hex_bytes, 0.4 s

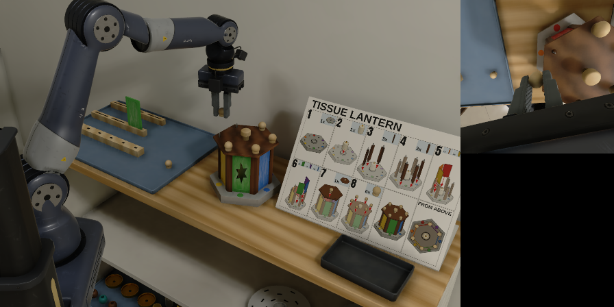R -20 640 1242, 1 100 1, 93 -1 -38, 19. Base. Camera 842, 0 53 85, 100 -1 0

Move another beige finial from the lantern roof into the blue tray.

6304549BB80A810911FFF800800800
